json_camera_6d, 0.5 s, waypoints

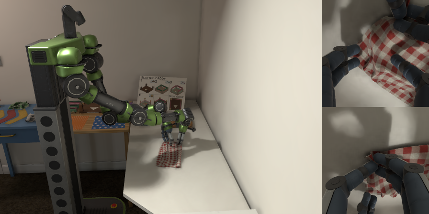R 123 235 1772, -20 92 33, -10 32 -94, 0, tips 0 -5 143, 12 6 146, -12 5 146. L 50 229 1768, 8 89 45, 44 37 -82, 48, tips 0 33 146, 12 -32 147, -12 -32 146. Base. Camera 914, 0 -92 -38
{"right": {"position": [0.123, 0.235, 1.772], "rotation": [0.975, 0.223, -0.024, -0.096, 0.319, -0.943], "gripper": 0.000, "thumb": [0.000, -0.005, 0.143], "index": [0.012, 0.006, 0.146], "middle": [-0.012, 0.005, 0.146]}, "left": {"position": [0.050, 0.229, 1.768], "rotation": [0.896, -0.264, 0.358, 0.437, 0.372, -0.819], "gripper": 0.048, "thumb": [0.000, 0.033, 0.146], "index": [0.012, -0.032, 0.147], "middle": [-0.012, -0.032, 0.146]}, "base": [0.000, 0.000, 0.000]}

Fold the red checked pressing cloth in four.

{"right": {"position": [0.123, 0.235, 1.772], "rotation": [0.974, 0.223, -0.024, -0.096, 0.319, -0.943], "gripper": 0.000, "thumb": [0.000, 0.004, 0.139], "index": [0.012, -0.002, 0.142], "middle": [-0.012, -0.004, 0.142]}, "left": {"position": [0.050, 0.236, 1.771], "rotation": [0.895, -0.270, 0.354, 0.437, 0.375, -0.818], "gripper": 0.048, "thumb": [0.000, 0.033, 0.145], "index": [0.012, -0.032, 0.147], "middle": [-0.012, -0.032, 0.146]}, "base": [0.000, 0.000, 0.000]}
